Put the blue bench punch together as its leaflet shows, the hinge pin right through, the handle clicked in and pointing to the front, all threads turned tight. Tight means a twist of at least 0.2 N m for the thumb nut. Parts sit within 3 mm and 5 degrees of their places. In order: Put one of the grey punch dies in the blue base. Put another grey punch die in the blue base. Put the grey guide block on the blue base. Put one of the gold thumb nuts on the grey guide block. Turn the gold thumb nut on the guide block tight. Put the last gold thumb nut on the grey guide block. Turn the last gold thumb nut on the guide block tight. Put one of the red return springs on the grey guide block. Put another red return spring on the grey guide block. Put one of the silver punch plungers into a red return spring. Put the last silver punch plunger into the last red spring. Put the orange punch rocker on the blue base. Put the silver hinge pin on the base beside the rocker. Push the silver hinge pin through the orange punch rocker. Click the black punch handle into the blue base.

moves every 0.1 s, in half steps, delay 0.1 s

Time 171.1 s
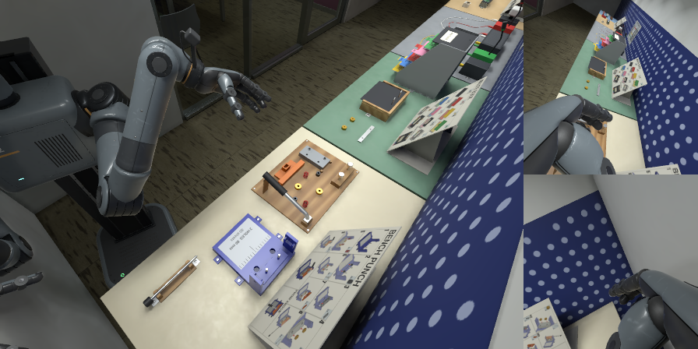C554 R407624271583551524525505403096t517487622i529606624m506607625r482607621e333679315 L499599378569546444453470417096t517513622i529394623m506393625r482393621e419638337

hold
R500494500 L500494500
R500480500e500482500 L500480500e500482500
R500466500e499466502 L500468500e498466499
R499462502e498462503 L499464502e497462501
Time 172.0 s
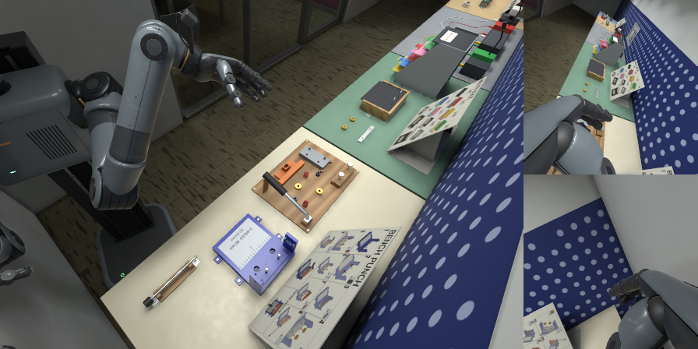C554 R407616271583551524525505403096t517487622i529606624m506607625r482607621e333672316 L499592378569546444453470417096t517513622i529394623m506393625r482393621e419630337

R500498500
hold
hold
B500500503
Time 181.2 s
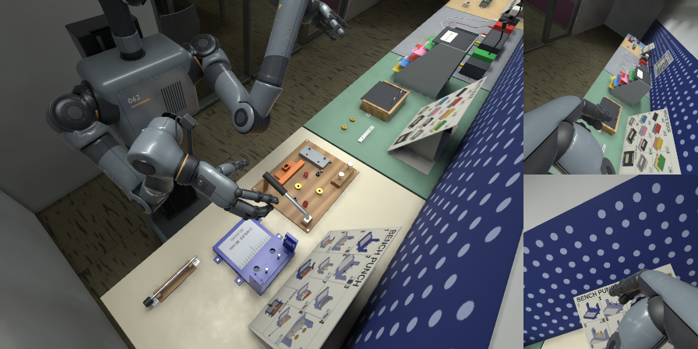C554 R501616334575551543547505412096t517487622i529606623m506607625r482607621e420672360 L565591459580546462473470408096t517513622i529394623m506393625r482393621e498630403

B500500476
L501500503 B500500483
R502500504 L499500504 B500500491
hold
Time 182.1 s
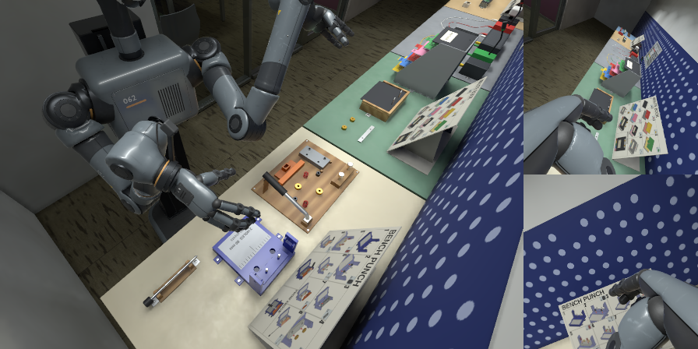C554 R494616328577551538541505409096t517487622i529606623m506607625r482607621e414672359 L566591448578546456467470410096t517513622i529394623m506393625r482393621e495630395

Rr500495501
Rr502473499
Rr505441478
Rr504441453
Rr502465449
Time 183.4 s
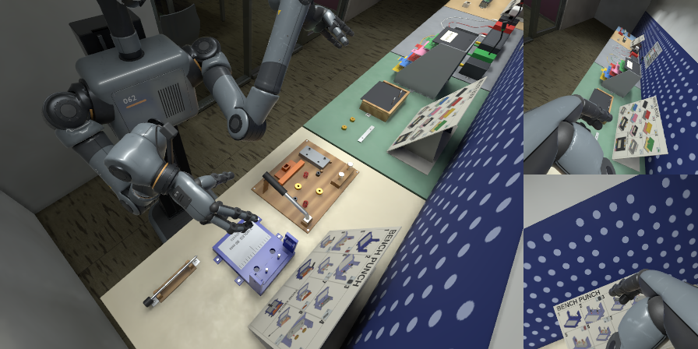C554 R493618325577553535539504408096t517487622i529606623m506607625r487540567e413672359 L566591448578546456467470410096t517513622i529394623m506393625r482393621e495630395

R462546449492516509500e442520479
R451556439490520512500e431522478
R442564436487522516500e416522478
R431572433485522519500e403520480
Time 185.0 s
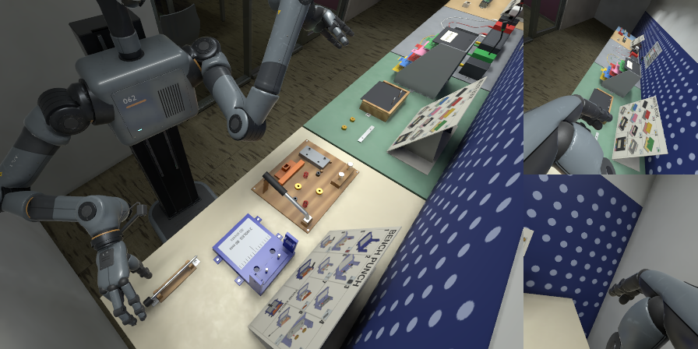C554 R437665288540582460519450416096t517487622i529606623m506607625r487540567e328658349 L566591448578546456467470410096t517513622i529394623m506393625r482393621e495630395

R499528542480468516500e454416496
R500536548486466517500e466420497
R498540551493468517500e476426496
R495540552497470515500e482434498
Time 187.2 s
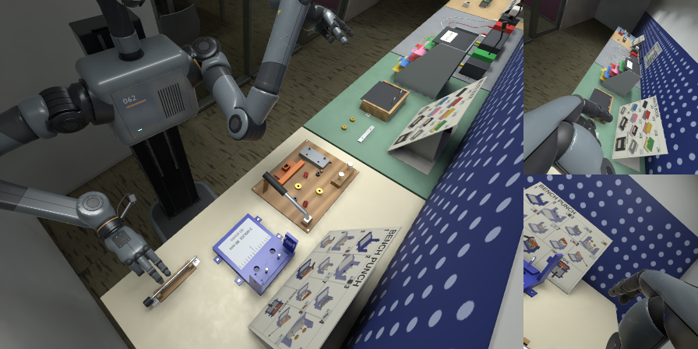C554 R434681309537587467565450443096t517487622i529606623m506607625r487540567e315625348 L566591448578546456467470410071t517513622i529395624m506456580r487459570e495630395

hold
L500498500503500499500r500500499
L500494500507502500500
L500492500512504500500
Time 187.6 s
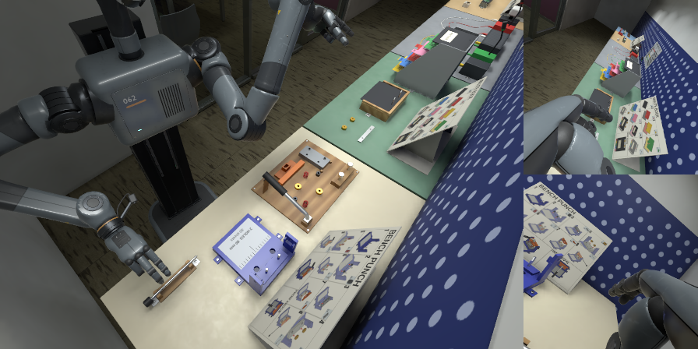C554 R434681309537587467565450443096t517487622i529606623m506607625r487540567e315625348 L566591448578546457467471410071t517513622i529395623m506456575r487460567e495630395

L500488500517506499500e513508509
L501484498524506499500e517514514
L502480497529506500500e519514515
L501478496536508500500e521516519
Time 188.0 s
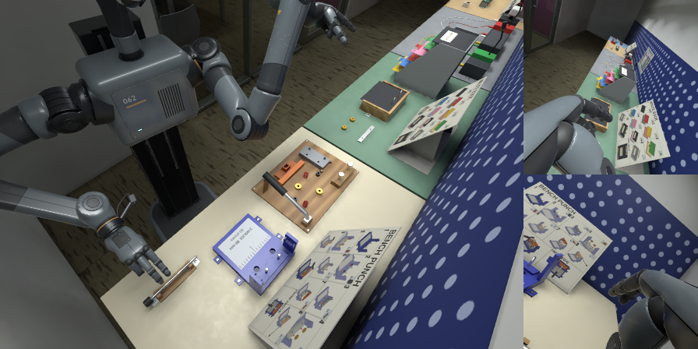C554 R434681309537587467565450443096t517487622i529606623m506607625r487540567e315625348 L566589448576551460464482408071t517513622i529395623m506456575r487460567e497632397

L499476494542510501500e523518520
L500474493547512502500e525518521
L500474488553512504500e527522528
L500476486561510506500e530526534
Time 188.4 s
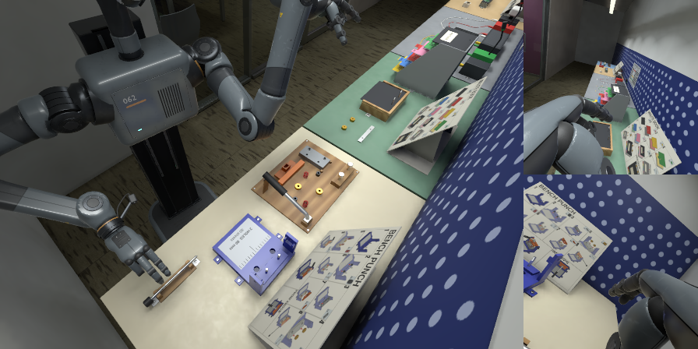C554 R434681309537587467565450443096t517487622i529606623m506607625r487540567e315625348 L566585447573561470459506409071t517513622i529395623m506456575r487460567e502635401

L498476482567510508500e531528537
L498478477572510511500e531528540
L499482473578508516500e531528544
L498486470583506519500e532530550
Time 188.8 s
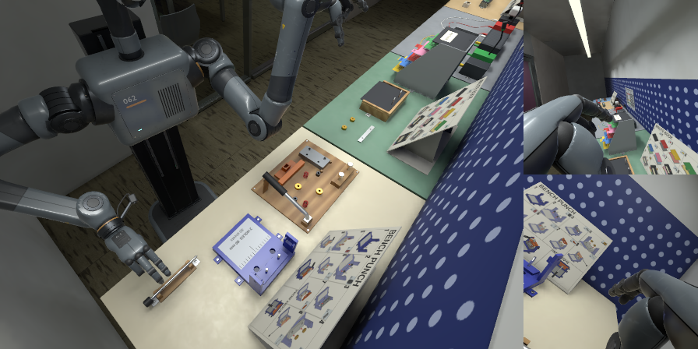C554 R434682309537587467565450443096t517487622i529606623m506607625r487540567e315625348 L566580445568573497450543425071t517513622i529395623m506456575r487460567e509641409

L499490466590504523500e530530553
L499496458598500526500e530530563
L497500450606494529500e531532573
L497506443611486528500e531528577
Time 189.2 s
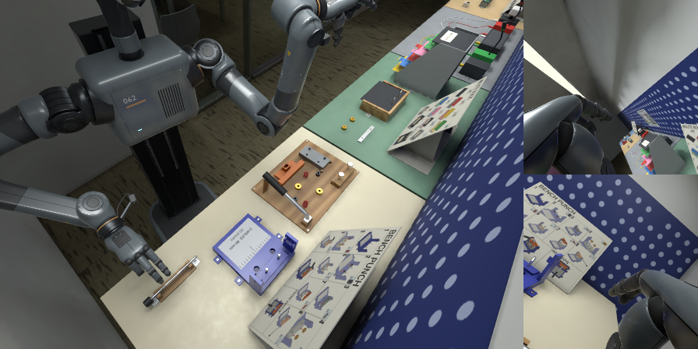C554 R434681309537587467565450443096t517487622i529606623m506607625r487540567e315625348 L565577439556570543439571465071t517513622i529395623m506456575r487460567e515647421

L492508435608480521500e528522581
L486510426603474508500e527514582
L477512418592474491500e524506580
L469518408584478474500e522498576
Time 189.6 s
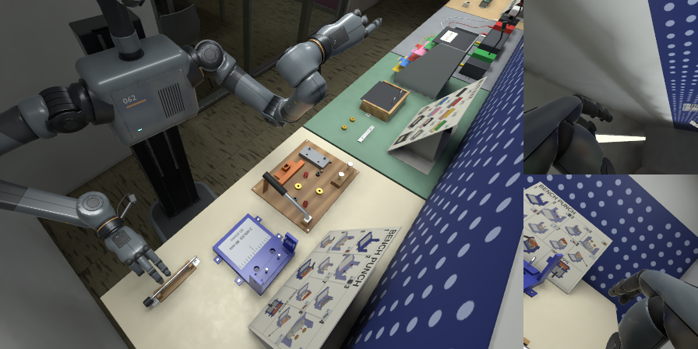C554 R434681309537587467565450443096t517487622i529606623m506607625r487540567e315625348 L562576426536514592426565519071t517513622i529395623m506456575r487460567e521652438

L460526400578486458500e521490574
L455544394576496447500e519482573
L452564392577504445500e519472573
L450584401583506447500e519460577
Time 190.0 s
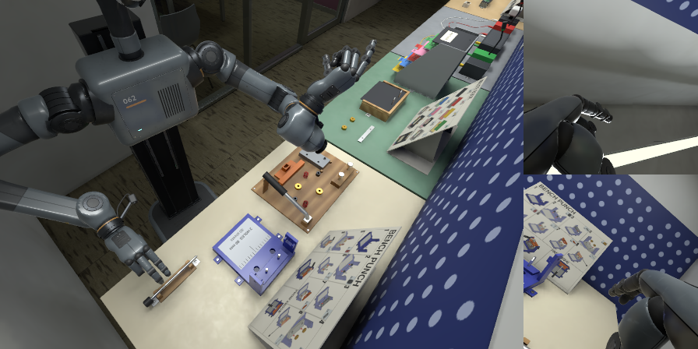C554 R434682309537587467565450443096t517487622i529606623m506607625r487540567e315625348 L555579407521458588437563545071t517513622i529395623m506456575r487460567e526650454

L448600418591498452500e517448583
L450604445592482458500e514434584
L452600471591468459500e509422585
L456590488586458456500e501414582
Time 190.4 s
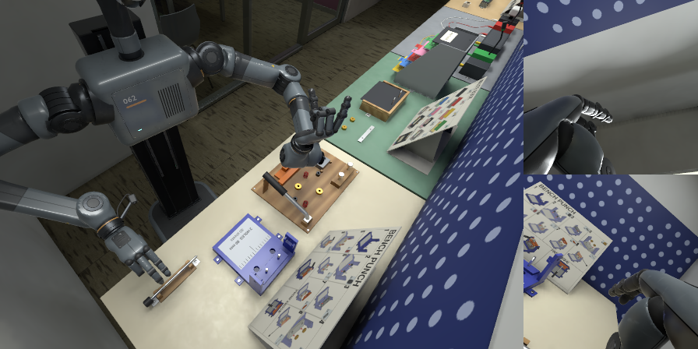C554 R434682309537587467565450443096t517487622i529606623m506607625r487540567e315625348 L542599384492407535455535582071t517513622i529395623m506456575r487460567e529639471

R500500500 L456588490587454452500e493408572
R500500500 L455592478592458448500e488406562
L457594460591472452500e485422545
R498500499 L461586446582488463500e489442524
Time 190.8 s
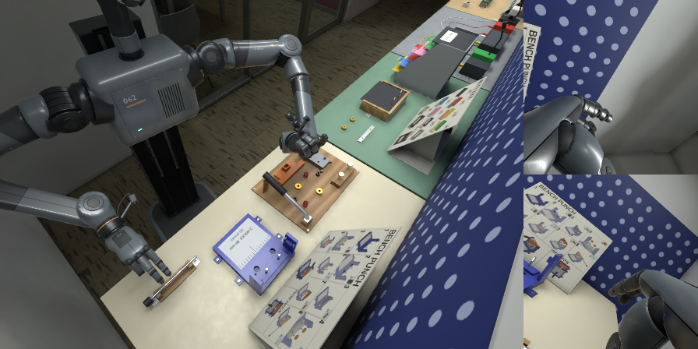C554 R434681309537587467565450443096t517487622i529606623m506607625r487540567e315625348 L532620378460416464434499575071t517513622i529395623m506456575r487460567e528620487

L467576440571500475500e496458507
L471570443566504483500e498470499
L475566450562504486500e499478497
L478562461559502486500e500482493
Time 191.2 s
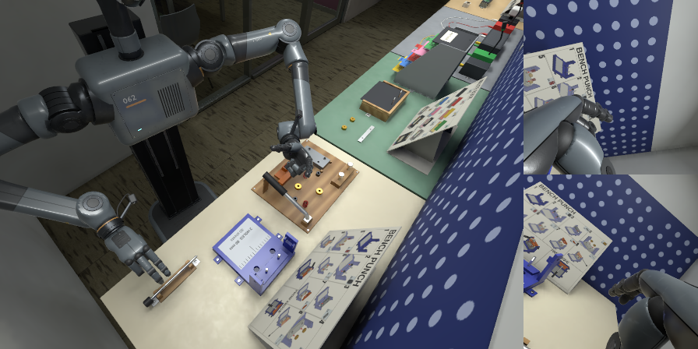C554 R434682309537587467565450443096t517487622i529606623m506607625r487540567e315625348 L524639365448457426429474565071t517513622i529395623m506456575r487460567e527611489

L483558472556500487500e501478491
L489558483555498486500
R502500501 L494558494554496483500
L501554506553494482500
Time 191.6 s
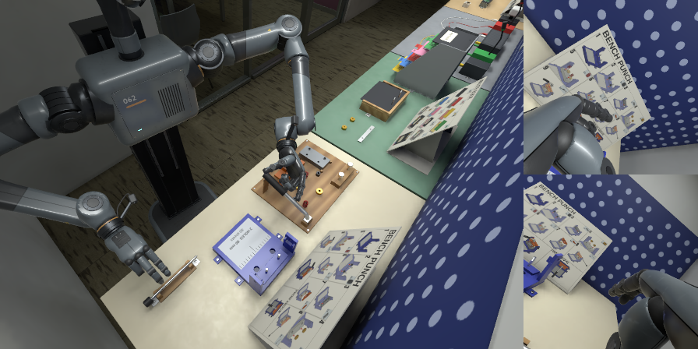C554 R434681309537587467565450443096t517487622i529606623m506607625r487540567e315625348 L520652358445491417427458553071t517513622i529395623m506456575r487460567e527607488

L507548512550492482500
L511542519548492481500
L514536526545490482500e499482490
L518528531543488483500
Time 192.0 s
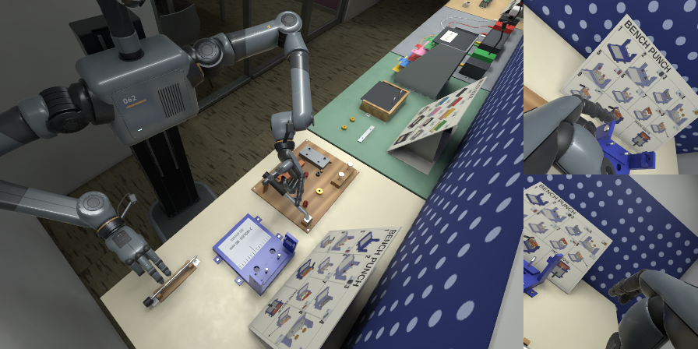C554 R434682309537587467565450443096t517487622i529606623m506607625r487540567e315625348 L522666361452533419418451529071t517513622i529395623m506456575r487460567e527604487

L521522533539488480500
L524518537536488481500
L525512538535488483500
L526506541533486483500e499486494
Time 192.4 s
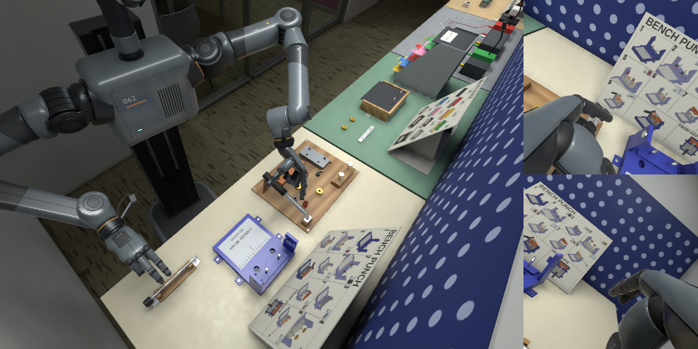C554 R434682309537587467565450443096t517487622i529606623m506607625r487540567e315625348 L527672368465562429410458508071t517513622i529395623m506456575r487460567e526601486

L524500540531486482500e499484494
L522496539528488483500e499488494
L522496536524488485500e499488497
L520494535522488485500
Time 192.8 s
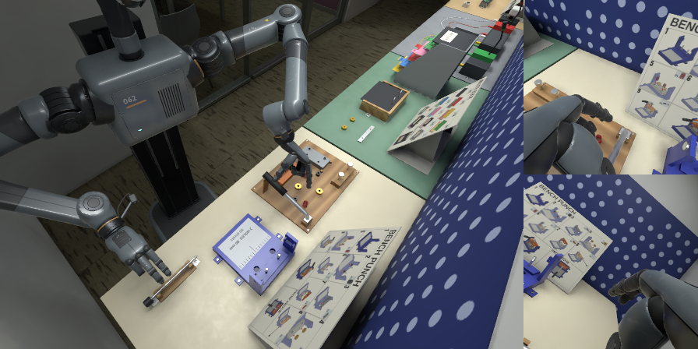C554 R434682309537587467565450443096t517487622i529606623m506607625r487540567e315625348 L533673378481580443405470490071t517513622i529395623m506456575r487460567e526598486

R500500500 L517490533520488487500
L515490529517490489500
L514490526514490490500
L512490522513492492500
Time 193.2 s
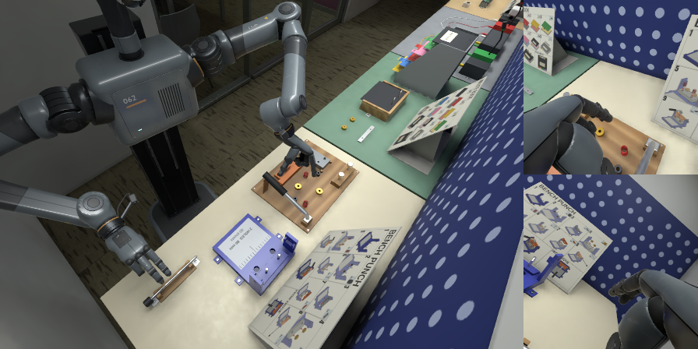C554 R434682309537587467565450443096t517487622i529606623m506607625r487540567e315625348 L537672385493589454404481479071t517513622i529395623m506456575r487460567e526597485

L510490518510494492500
L507492514509494494500
L505494511508496496500
L503498507504498498500
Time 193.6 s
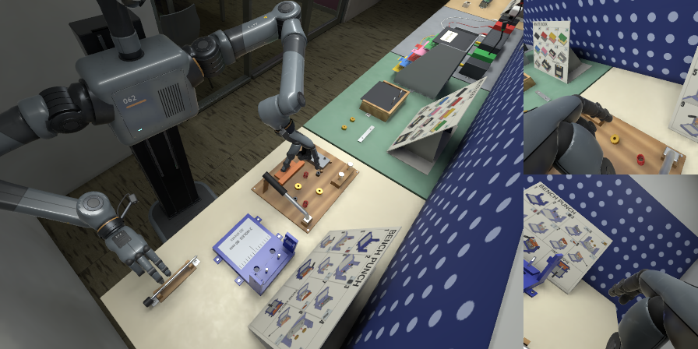C554 R434682309537587467565450443096t517487622i529606623m506607625r487540567e315625348 L539670390501592461405489472071t517513622i529395623m506456575r487460567e526596485

hold
hold
L499504502i500501501
L500524500t500494502i499511502
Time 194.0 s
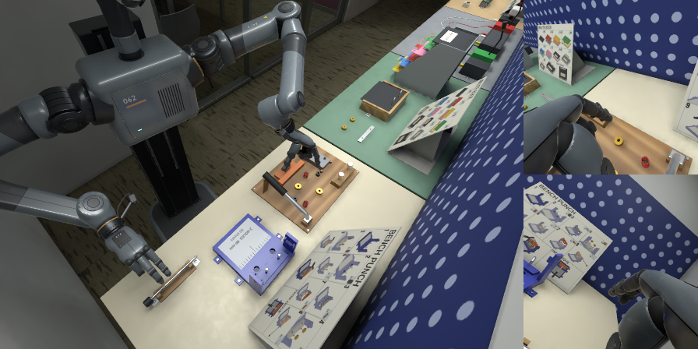C554 R434682309537587467565450443096t517487622i529606623m506607625r487540567e315625348 L540669391502593462405490471071t517513622i529395623m506456575r487460567e526596485

L500548500t500489502i498517502
L507570500t500488501
L514584500t500488500i499510499e515522469
L528590501t500490499i499509499
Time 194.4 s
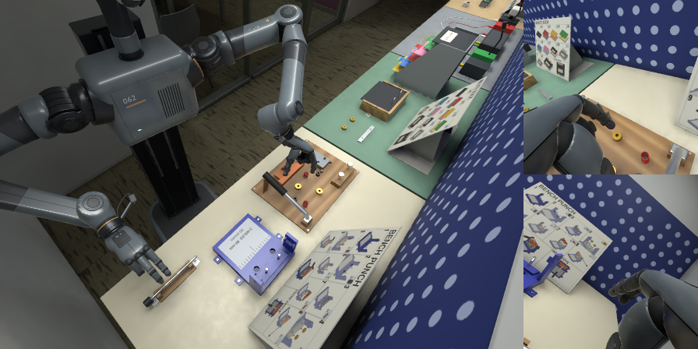C554 R434682309537587467565450443096t517487622i529606623m506607625r487540567e315625348 L540679391502593463405490471054t517503624i527410626m506456575r487460567e527599482

L532586502t500488500i499510500
L515578503t500487500i499512500
L493562503t500488500i499512500
L471536500t500490500i500505500
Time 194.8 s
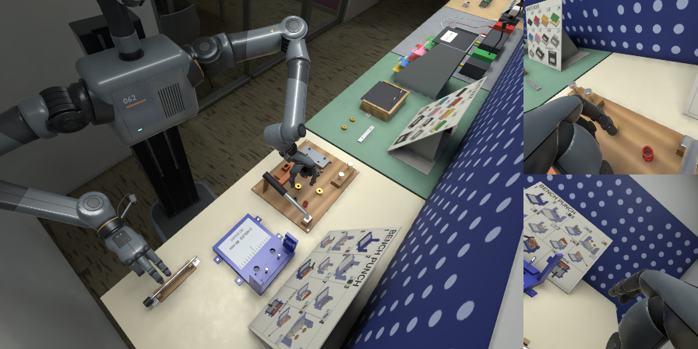C554 R434682309537587467565450443096t517487622i529606623m506607625r487540567e315625348 L545697391501593463405490471034t517489624i526422625m506456575r487460567e531605476

L461514498t500492500i500504500
L472502499t500502500i500504499
Lt501492498i499515496m500501498r500500498
Lt500498500i500501500m500501500r500501500
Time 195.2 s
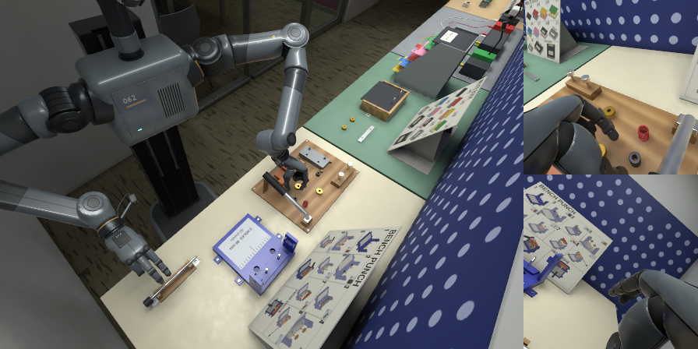C554 R434682309537587467565450443096t517487622i529606623m506607625r487540567e315625348 L539702391502593462405490471020t517479624i526429625m506456575r487460567e532608473

Lt500491499i500505499m500500499r500500499
L499502497t499501501i501493502m500500501r500500501
L502510487501500498500t499501500
L505522474
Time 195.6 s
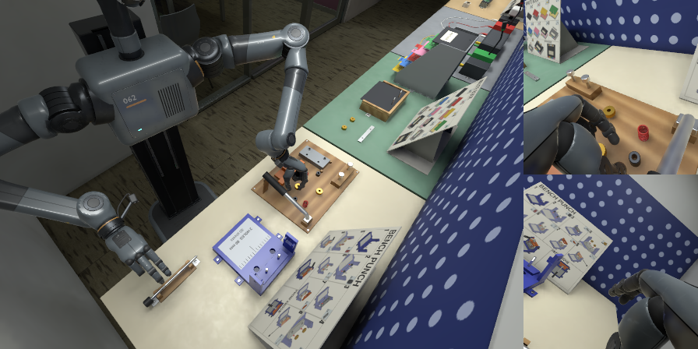C554 R434682309537587467565450443096t517487622i529606623m506607625r487540567e315625348 L539702391502593462405490471012t517474623i525436624m506456574r487460566e532608473

R498500499 L504530472t500501500
L503532481
R502500501 L503530492
L500526500
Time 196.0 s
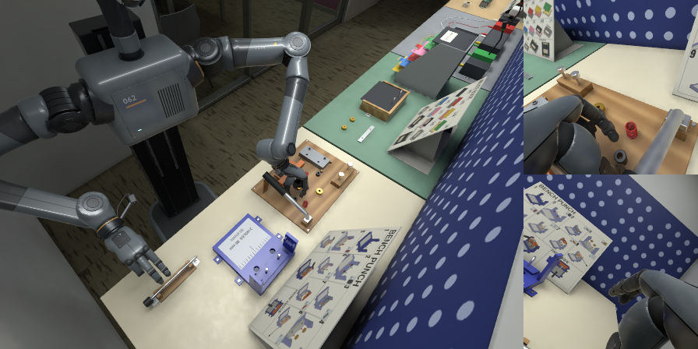C554 R434682309537587467565450443096t517487622i529606623m506607625r487540567e315625348 L540708385502593463405491471017t517477623i526431625m506456575r487460567e533612467

L499516502e502506487
hold
hold
hold
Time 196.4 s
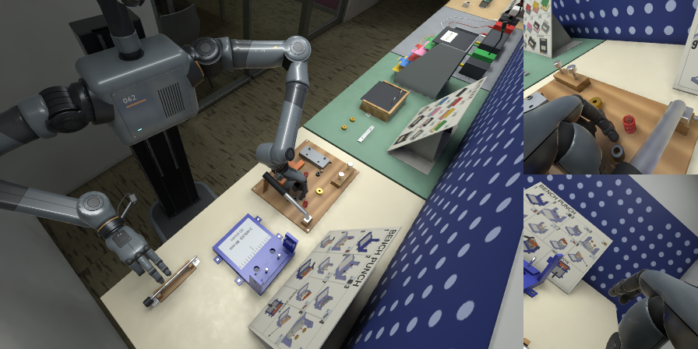C554 R434682309537587467565450443096t517487622i529606623m506607625r487540567e315625348 L540712385502593463405491471017t517477623i526431625m506456575r487460567e533614465

L500500500
hold
Lt500495500i500505500
hold
Li500505500
Lt500497500i500505500
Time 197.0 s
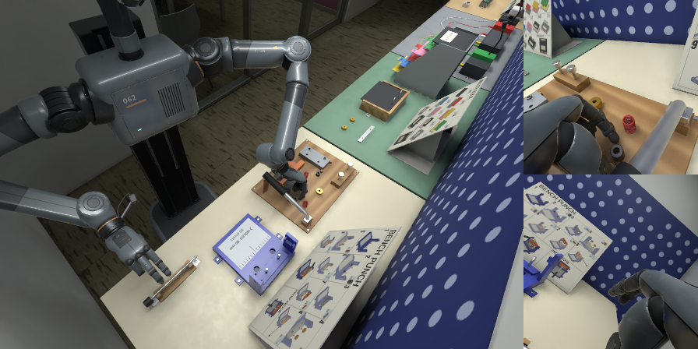C554 R434682309537587467565450443096t517487622i529606623m506607625r487540567e315625348 L540712385502593463405491471013t517475623i525433625m506456575r487460567e533614465

Lt500497500i500505500
Lt500497500i500505500
Lt500496500i500505500
Lt500498500i500503499
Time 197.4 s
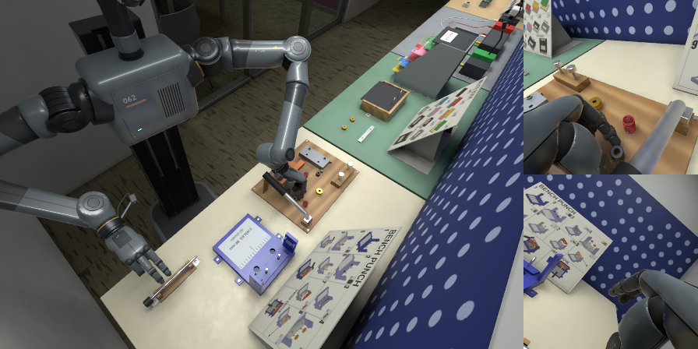C554 R434682309537587467565450443096t517487622i529606623m506607625r487540567e315625348 L540712385502593463405491471006t517471623i525439625m506456575r487460567e533614465

Lt501494498i500507497m500500498r500500498
Lt501490497i499510496m500500497r500500497
L503486499
L508460498t502489497i499510496m500500497r500500497
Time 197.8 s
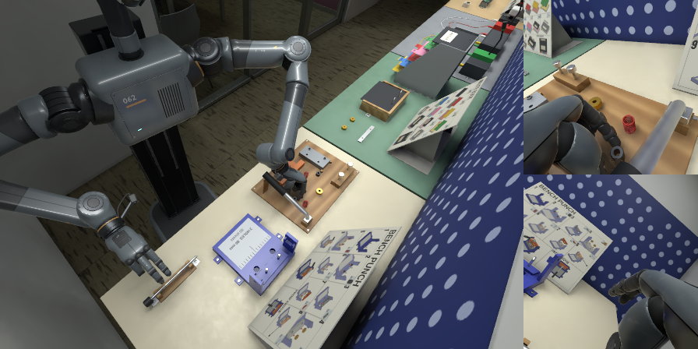C554 R434682309537587467565450443096t517487622i529606623m506607625r487540567e315625348 L540712385502593463405491471005t517470623i525441625m506456574r487460566e533614465

L513432494500498500500m500500497r500500497
L513414487500494500500m500500497
L503410471500490500500i499510497m500500497r500500497
L482418450500486500500
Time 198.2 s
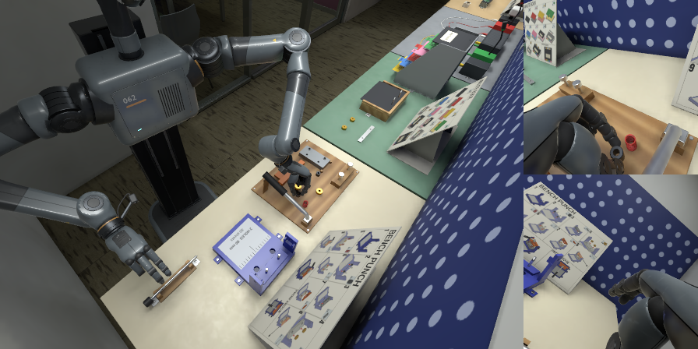C554 R434681309537587467565450443096t517487622i529606623m506607625r487540567e315625348 L542699384503593463405491469004t516469623i525441624m506456569r487460561e533608468

R498500499 L461438431500482500500m500500497r500499497
L447460420500478500500e501502400
L439482414502476501500m500500497r500499498
L437496413500476500500
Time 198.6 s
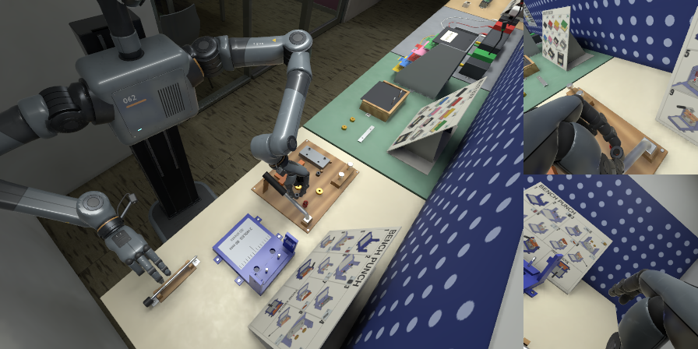C554 R434681309537587467565450443096t517487622i529606623m506607625r487540567e315625348 L536685371508593463410491457004t516469623i525441625m506456566r487459558e533606455

L439508414500476500500
R500500500 L442518417500474500500m500499499r500499499
L443526415500476500500
L443532415498476499500
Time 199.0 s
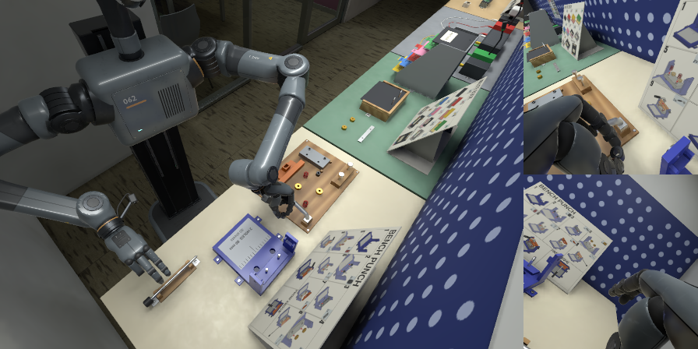C554 R434681309537587467565450443096t517487622i529606623m506607625r487540567e315625348 L523687352514593466420491441004t516469623i525441625m506456564r487458557e528612429

L445536416498476499500
L449540417497476501500
L453544419497478501500
L453550422498478499500
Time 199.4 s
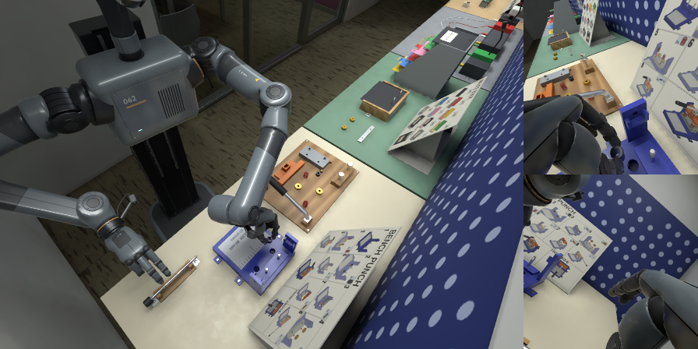C554 R434682309537587467565450442096t517487622i529606623m506607625r487540567e315625348 L512694334520593469432491427004t516469623i525441625m506455564r486458556e513622407

L460548433498482499500
R500500500 L471542450497488501500
L485528468497492501500
L496512488
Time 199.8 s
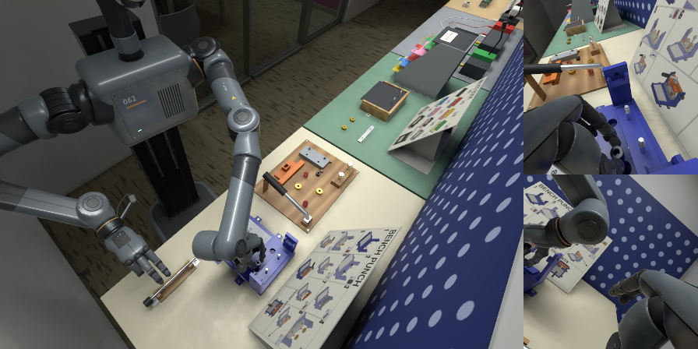C554 R434682309537587467565450442096t517487622i529606623m506607625r487540567e315625348 L503705320524593473443491418004t516469623i525441625m506455564r486458556e490630393

hold
L504500501
hold
L502504501
